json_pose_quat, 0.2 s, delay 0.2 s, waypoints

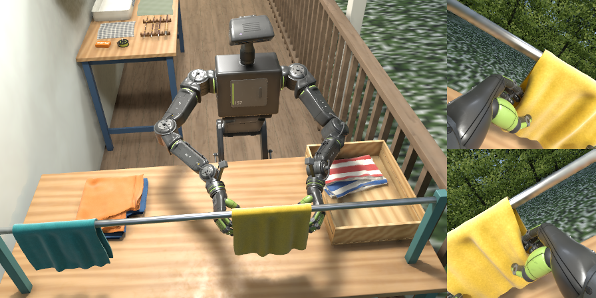R 762 -90 1043, 53 77 -37, 84 -53 11, 35, tips 15 22 124, 21 72 125, 4 72 125, -13 72 122, -28 74 109. L 767 96 1037, 51 -77 -37, -85 -52 -10, 35, tips 15 -22 124, 21 -72 125, 4 -72 125, -12 -72 122, -28 -75 109. Base. Camera 1600 -174 2119, -75 3 -66, 6 100 -3
{"right": {"position": [0.762, -0.090, 1.043], "rotation": [0.231, -0.708, -0.429, -0.512], "gripper": 0.035, "thumb": [0.015, 0.022, 0.124], "index": [0.021, 0.072, 0.125], "middle": [0.004, 0.072, 0.125], "ring": [-0.013, 0.072, 0.122], "little": [-0.028, 0.074, 0.109]}, "left": {"position": [0.767, 0.096, 1.037], "rotation": [0.237, 0.709, -0.430, 0.506], "gripper": 0.035, "thumb": [0.015, -0.022, 0.124], "index": [0.021, -0.072, 0.125], "middle": [0.004, -0.072, 0.125], "ring": [-0.012, -0.072, 0.122], "little": [-0.028, -0.075, 0.109]}, "base": [0.000, 0.000, 0.000]}

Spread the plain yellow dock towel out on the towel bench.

{"right": {"position": [0.763, -0.088, 1.044], "rotation": [0.232, -0.708, -0.429, -0.511], "gripper": 0.034, "thumb": [0.015, 0.021, 0.124], "little": [-0.027, 0.074, 0.109]}, "left": {"position": [0.766, 0.091, 1.037], "rotation": [0.239, 0.708, -0.431, 0.506]}}
